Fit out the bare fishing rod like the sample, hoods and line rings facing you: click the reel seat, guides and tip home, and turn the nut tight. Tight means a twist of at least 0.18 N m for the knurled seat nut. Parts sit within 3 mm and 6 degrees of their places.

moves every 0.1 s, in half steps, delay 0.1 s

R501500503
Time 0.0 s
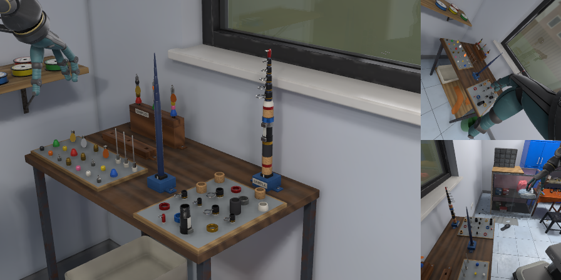C522 R433576519500600500542500591080t513490603i518589604m503590605e351550509

Rm500499500
Ri498500500m500484499
Ri496500500m500463488
Ri496500500m501453468
Ri497500500m502465463
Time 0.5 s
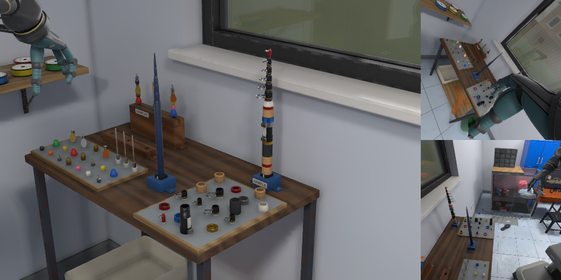C522 R433577519500600500542500591073t513490603i515589604m503562599e351550509

hold
hold
Rm500499494
Rm500500496
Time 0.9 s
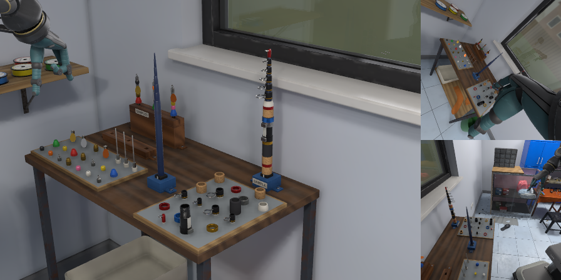C522 R433577519500600500542500591060t513490603i513589604m505536566e351550509

R500494500m500500497
R500482500e500482500
R502462501e500464500
R501446503e502450501
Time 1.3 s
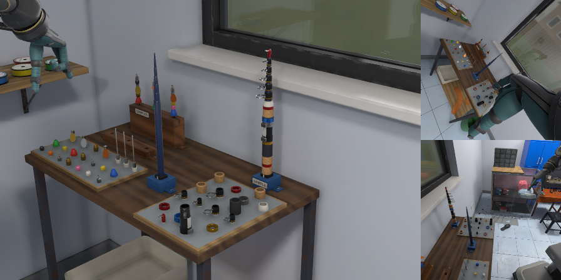C522 R433575519500600500542500591060t513489603i513589604m505536563e351550509

R501438503e504448500
R501442503e503450499
R502446501e503450499
R502452501e500450500
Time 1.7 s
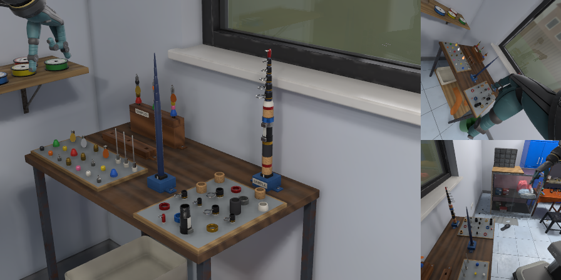C522 R433565519500600500542500591060t513489603i513589604m505536563e352541509

R502456501e497450501
R501470503e496456500
R501486503
hold
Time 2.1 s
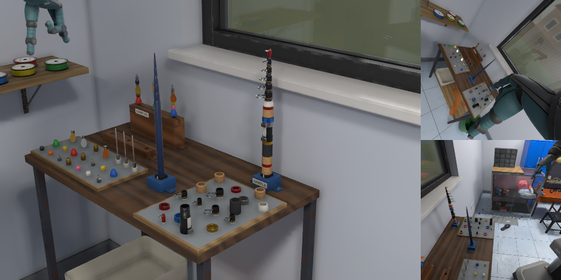C522 R433558519500600500542500591060t513489603i513589604m505536563e351532509

hold
hold
hold
B501499500
B504492500
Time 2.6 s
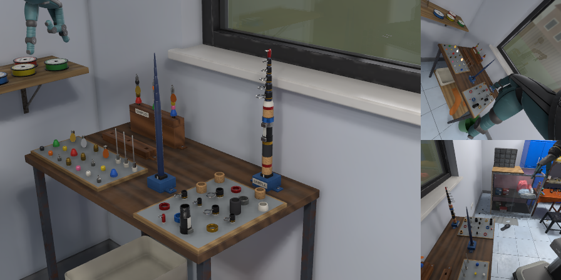C522 R433558519500600500542500591060t513489603i513589604m505536563e351531509

B511479500
B518465500
B524455500
B527449500
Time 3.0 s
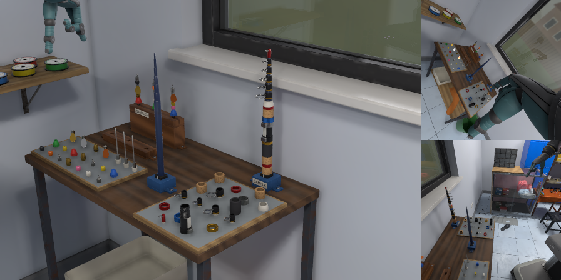C522 R441557519500600500542500591060t513489603i513589604m505536563e360531509

B528448501
B526451501
B522458500
B516469500
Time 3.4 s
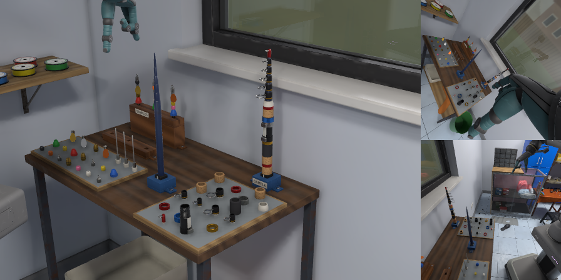C522 R469558521500600500542500591060t513489603i513589604m505536563e384531510

B509483500
hold
hold
hold
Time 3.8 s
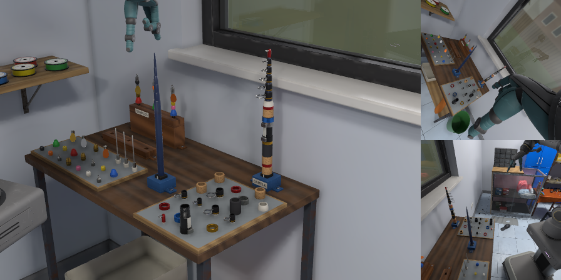C522 R476558521500600500542500591060t513489603i513589604m505536563e394531511

hold
hold
hold
hold
R506490510t500505501i500495501
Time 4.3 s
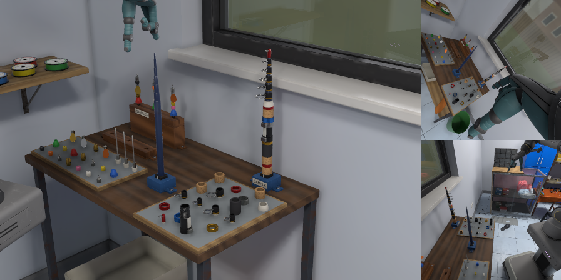C522 R476557521500600500542500591060t513489603i513589604m505536563e394531511

R513484520501502503500t500511501i500490501
R526492542503508508500t500512501i500487501
R537514562506512512500t500513500i500487500
R543542581506516514500t500512500i500487500
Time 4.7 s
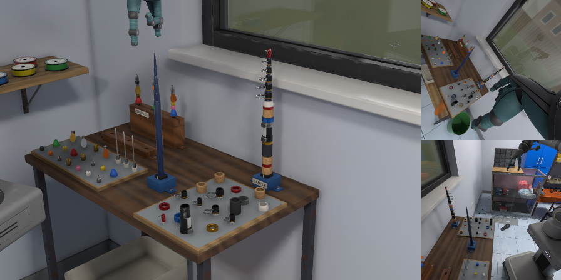C522 R478556525497600501544500590043t513501605i513577605m505536563e396532511

R546564589508516515500t500512500i500488500
R542580592508518515500t500507500i500494500m500500499
R540588588509518513500t501522496i502479496m500500498
R536594586509518513500t500501500i500499500m500501500
